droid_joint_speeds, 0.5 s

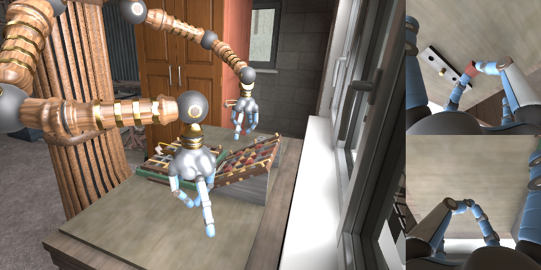R joints 67 54 -95 99 53 -91 -7, 628 -363 89, 0 -1 -100, 77 64 -1, 0, tips 0 -9 178, 131 0 169, 0 8 178, -131 0 169. L joints 53 74 -112 95 70 -70 43, 654 292 76, 0 0 -100, -99 10 0, 20, tips 0 20 177, 130 0 169, 1 -20 177, -130 0 169. Torso joints 458. Base. Camera 845 -893 531, -31 87 -38, 94 33 -1

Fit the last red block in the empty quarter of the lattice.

[0.00, 0.00, 0.00, 0.00, 0.00, 0.00, 0.00, 1.00, 0.000, 0.000, 0.000, 0.000, 0.000, 0.000, 0.000, 0.000, 0.000, 0.000, 0.000, 0.000, -0.13, -0.02, -0.01, 0.37, -0.14, -0.13, 0.42, 0.97, 0.000, 0.000, 0.000, -0.022, 0.000, 0.011, 0.000, 0.000, 0.000, 0.018, 0.000, 0.010, 0.000, 0.000, 0.000, 0.000]
